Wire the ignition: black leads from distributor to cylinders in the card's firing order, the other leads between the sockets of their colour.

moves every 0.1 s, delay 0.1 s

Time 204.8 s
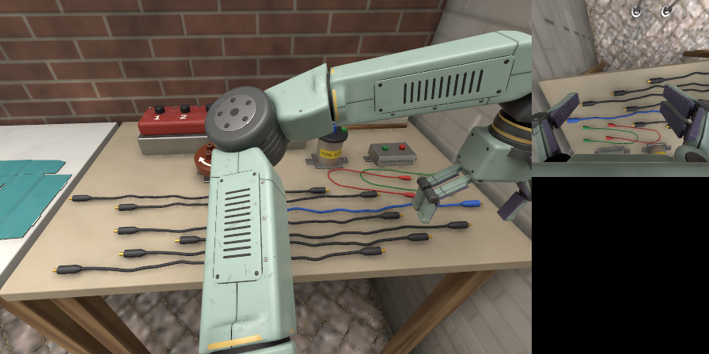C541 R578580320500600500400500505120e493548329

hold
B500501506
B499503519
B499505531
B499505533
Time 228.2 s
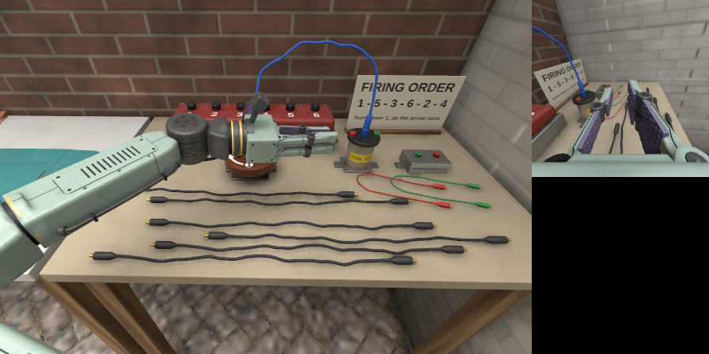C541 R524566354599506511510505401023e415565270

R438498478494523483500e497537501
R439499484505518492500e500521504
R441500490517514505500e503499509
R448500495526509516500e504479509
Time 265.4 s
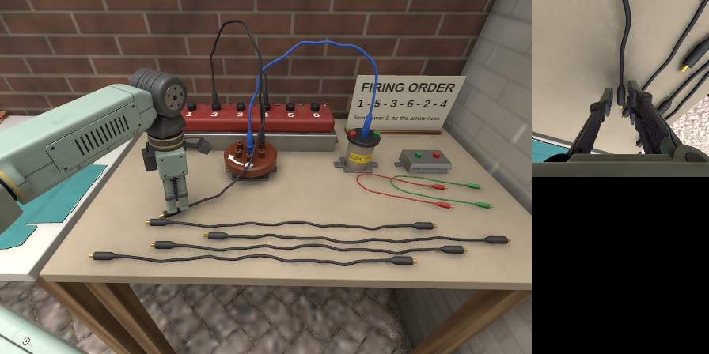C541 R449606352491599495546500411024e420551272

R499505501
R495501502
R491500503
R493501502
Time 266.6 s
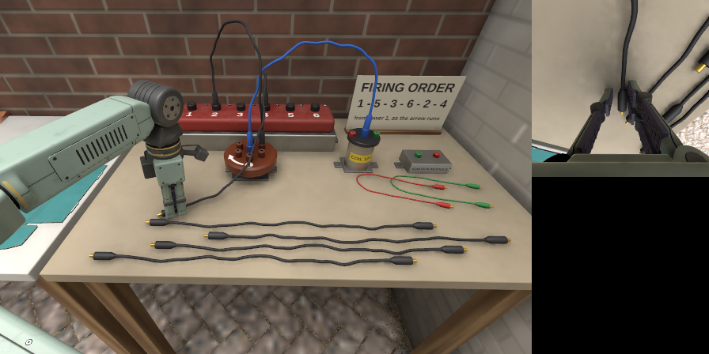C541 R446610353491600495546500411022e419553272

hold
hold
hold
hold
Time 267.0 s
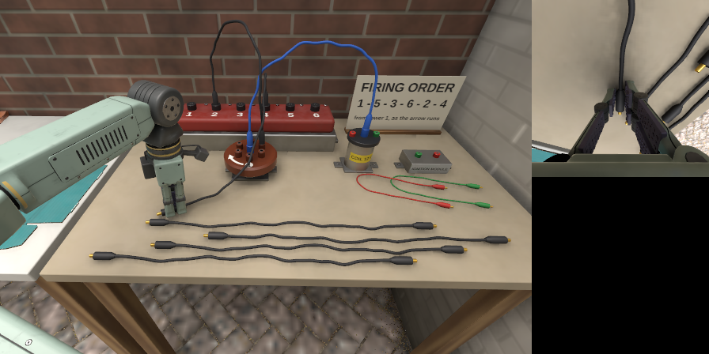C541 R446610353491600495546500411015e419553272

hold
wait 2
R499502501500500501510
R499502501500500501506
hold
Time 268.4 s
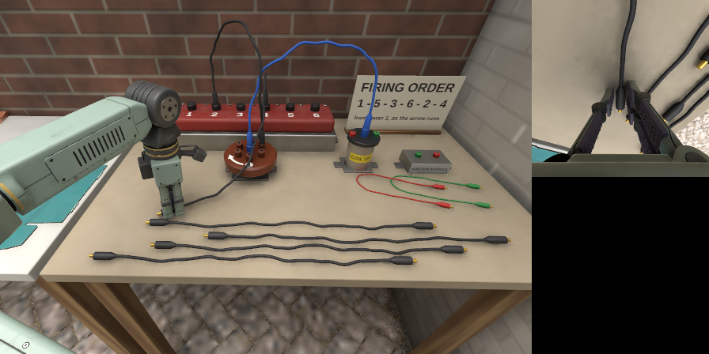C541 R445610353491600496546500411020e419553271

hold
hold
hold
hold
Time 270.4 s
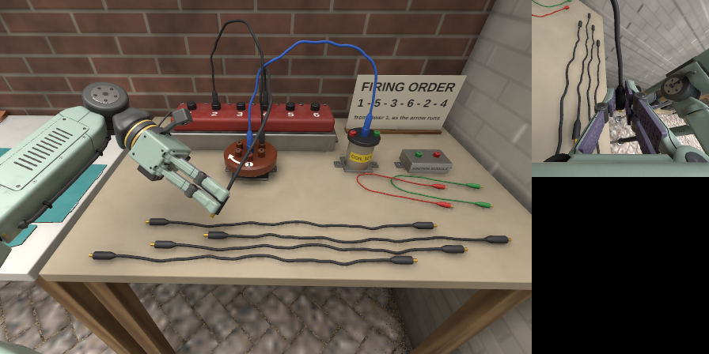C541 R480576328582538457484444419015e414570266

R530483534503473480500e495528481
R526499546501468490500e496515481
R522509554500464498500e497498481
R517518557500462503500e498490482
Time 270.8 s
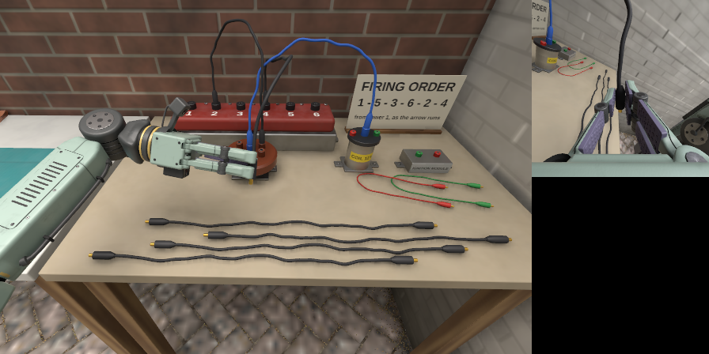C541 R492569340599512491498452412015e412580260

R512516556503462504500e498488482
R509508552507464504500e499485487
R506499547511466503500e500482491
R504493542513468501500
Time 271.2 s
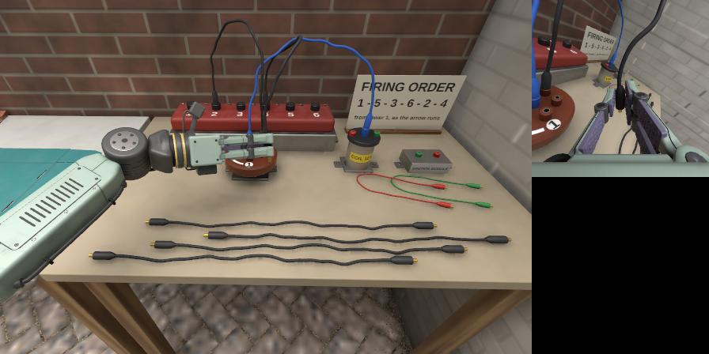C541 R498574363590515541543456421015e411576254

R502487535515469500500
R500482527515471500500
R498480520515472501500
R496481516514473501500
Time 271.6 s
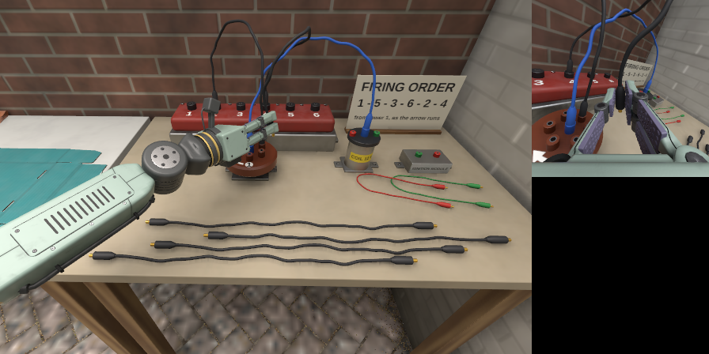C541 R499569378564504577574471439015e412567255

R493485510512474500500
R491488506510473500500e512473522
R489493502508472501500e509490528
R488501500504471502500e508502536
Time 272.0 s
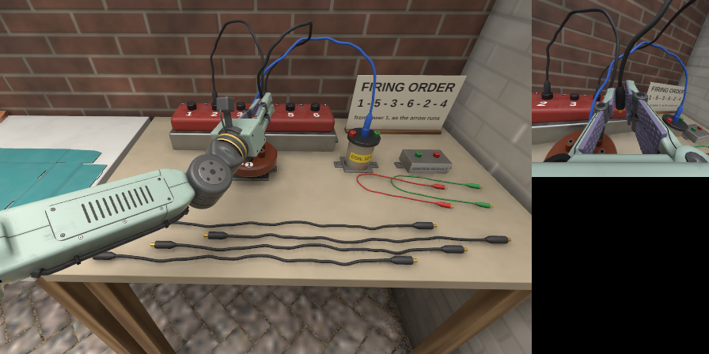C541 R497562383531489595592480468015e416553261

R490512497499470503500e511509546
R494523494493469504500e520503556
R505534493487471506500e530504567
R515540493482475508500e537510571
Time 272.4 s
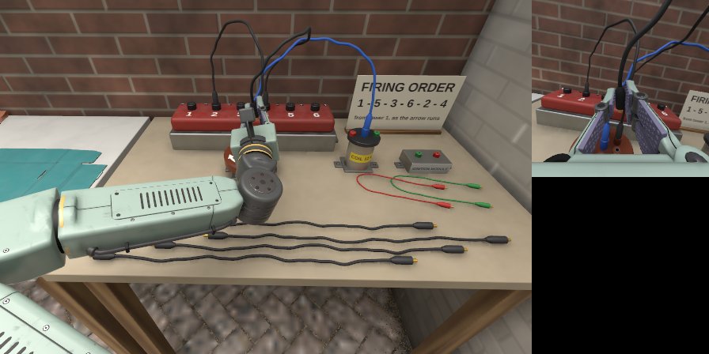C541 R493567382490490599598485508015e421554279

R516537500484482507500
R510526508489490505500
R503515512494495502500
R499508511
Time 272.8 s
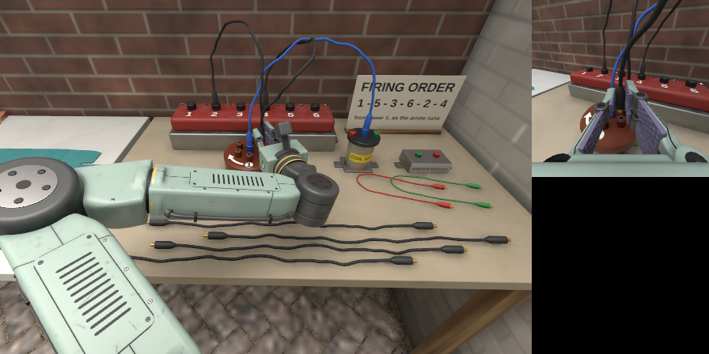C541 R498581382464507593593499536015e434557302

R498504507
hold
hold
hold
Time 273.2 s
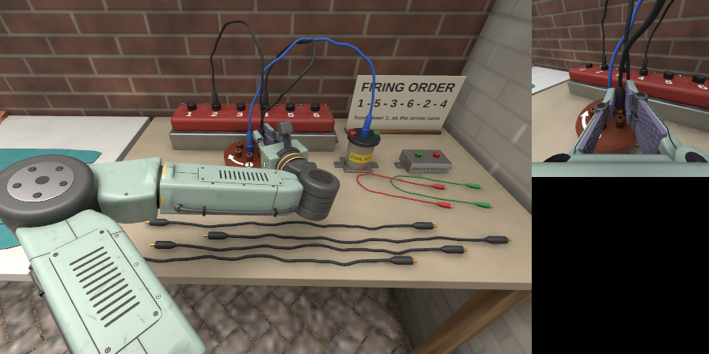C541 R497583385463509592593500537015e435558303

R500504500501501501500
R501507500
R501509500
R501508500
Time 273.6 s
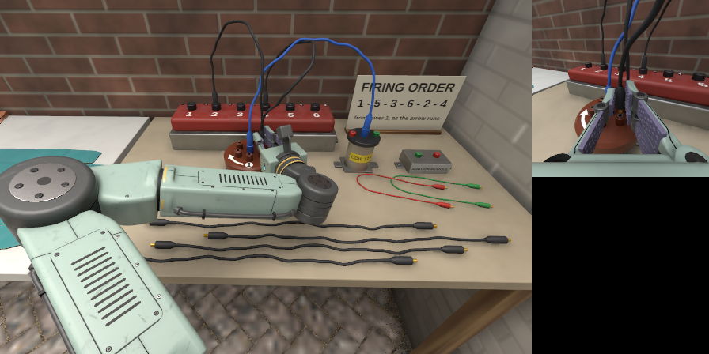C541 R497585385464508593593500536015e435559303

R500510500
R500512500
R500516501498500499500
R500519501496500498500
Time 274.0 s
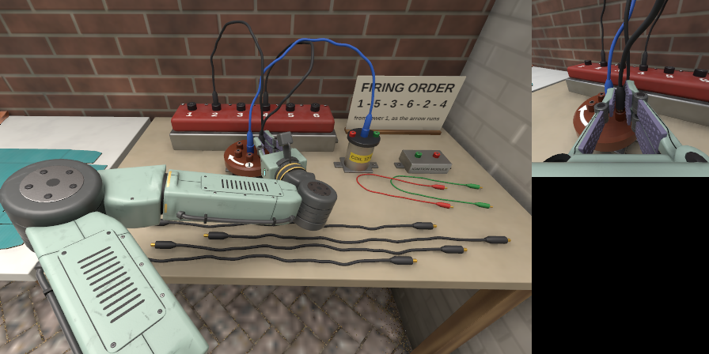C541 R497588385464507593593500537015e436561305

R500518502
R500512501
R500505501497500500500
R500499500499500501500
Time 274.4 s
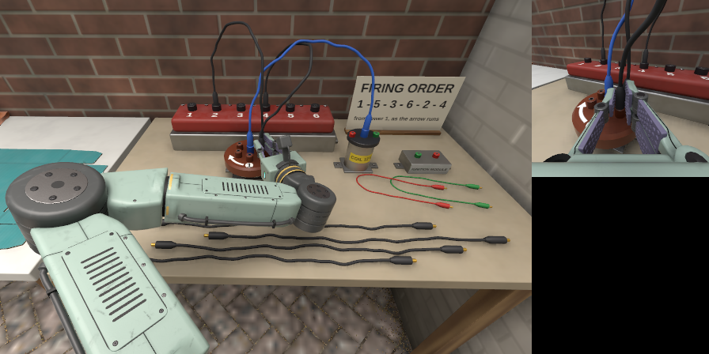C541 R497590386463507593593499537015e436562306

R500497500
hold
hold
R500497500501500500510
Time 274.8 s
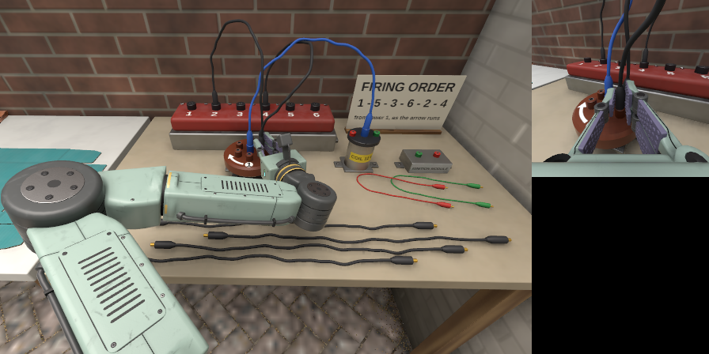C541 R497589385463508593593500537015e436561304

R500497500501500500509
hold
hold
R503500494
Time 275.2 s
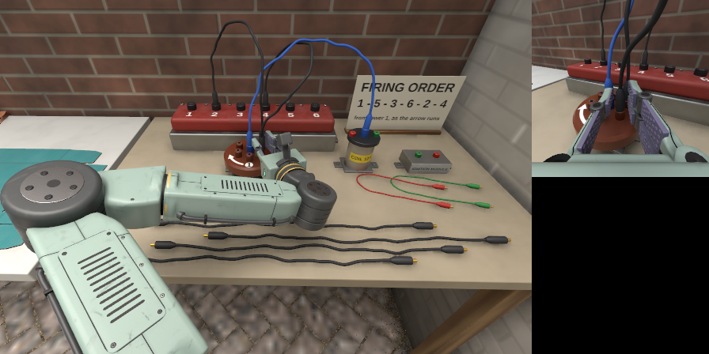C541 R497588385463507593593500537024e436561305

R507497482
R513494474497500494500
R518492473491499484500
R524493475486498476500e507509509
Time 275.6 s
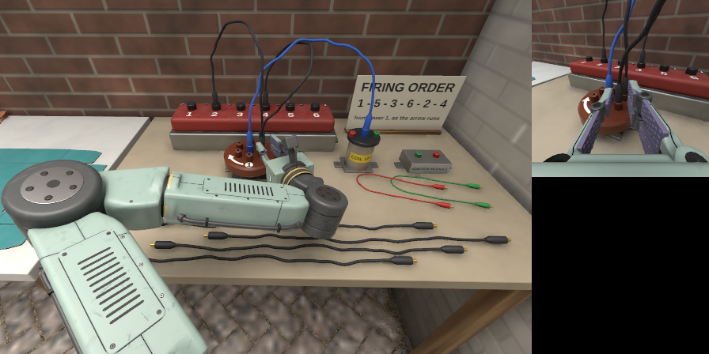C541 R501587378464513592593495537024e436561305

R532496479483497472500e516493513
R542499482481494471500e527481520
R549501484479492472500e535474522
R554503483479491474500e539468519
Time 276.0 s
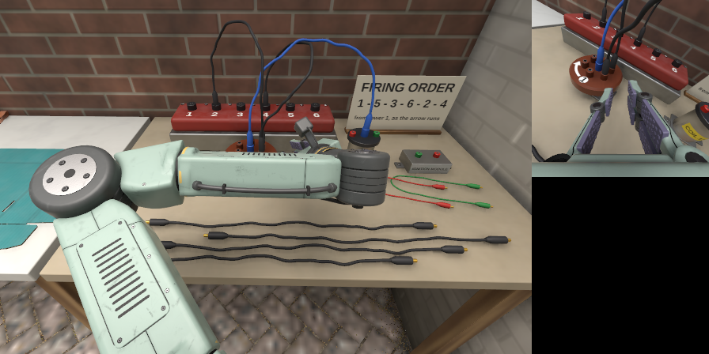C541 R516585369471548583583470547024e442560310

R557503481480489477500e543474520
R558502479481488479500e545479518
R559502477481487481500e546488519
R556501476482487483500e546499520
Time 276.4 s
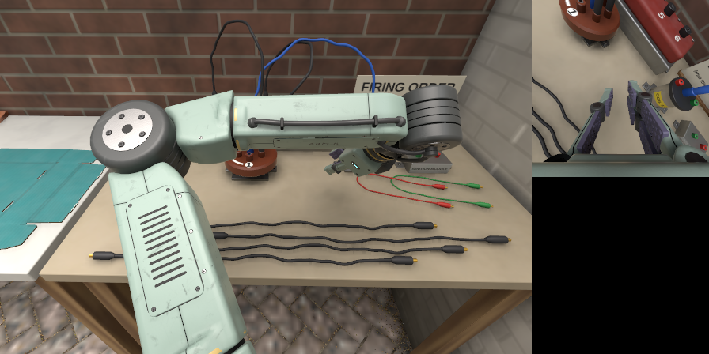C541 R537586362479575563564462567024e460548319

R557501475482486484500e548507521
R556501475482485485500e546509518
R556502474481484485500e543502511
R555505474480482484500e537499506
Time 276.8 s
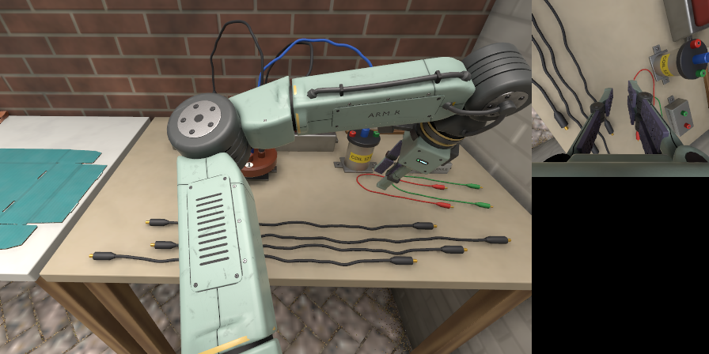C541 R564587350489593534536472589024e480550327

R552510477480480484500e530508507
R540515484481482485500e518519509
R524519491485486487500
R510516497490491491500
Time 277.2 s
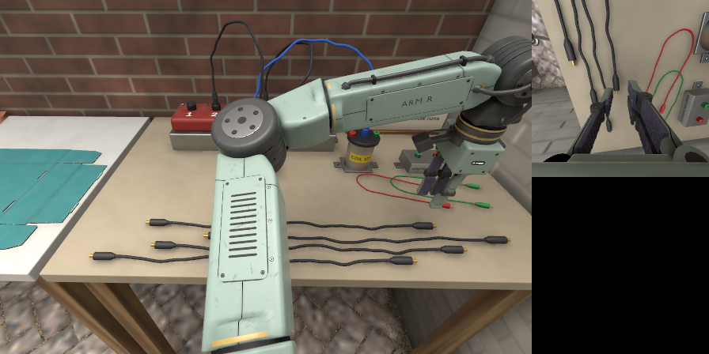C541 R584591341505600505506494600024e494552331

hold
hold
hold
hold
hold
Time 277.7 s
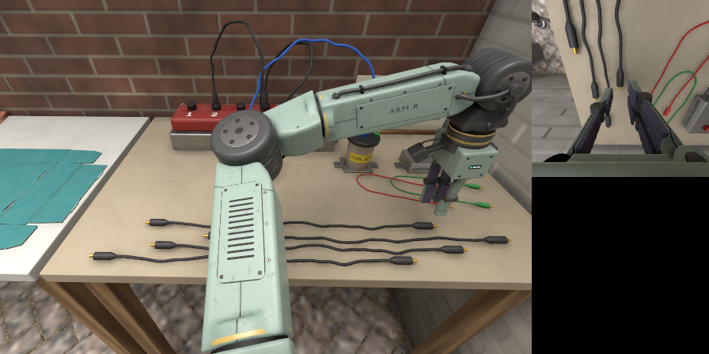C541 R586594341511599500501500600024e492558332

R500501501
hold
hold
hold
R497510499
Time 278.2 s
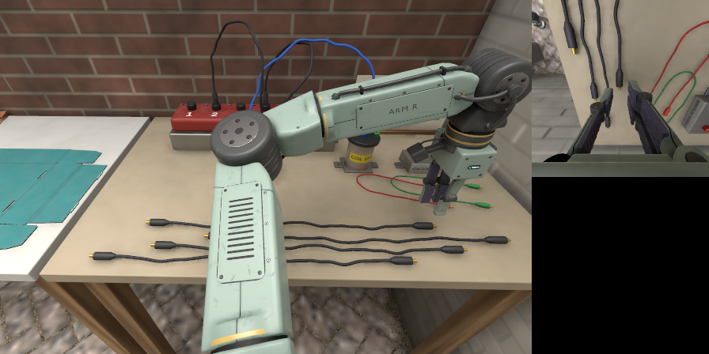C541 R586594341511599500501500600024e492558332

R495520499500501501500
R495526500
R497525500500501501500
R498522499e497507501
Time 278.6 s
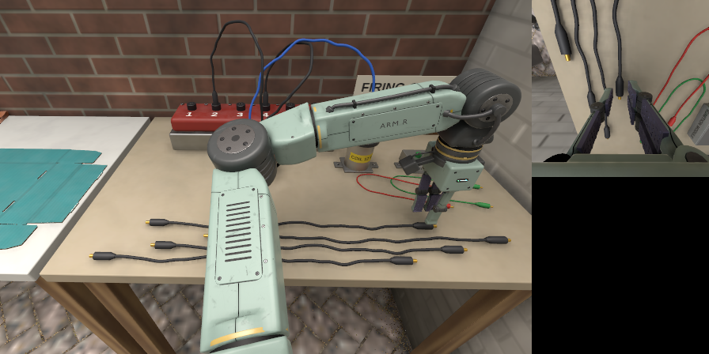C541 R584603341510600500502500600024e491562333

R499519500
R500514500
R500510500
R500505500
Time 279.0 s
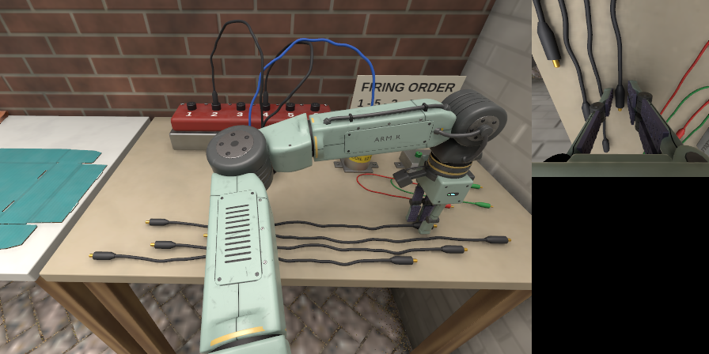C541 R584610341509600500503500600024e489565333

R500502500
R500502500500500500476
hold
hold
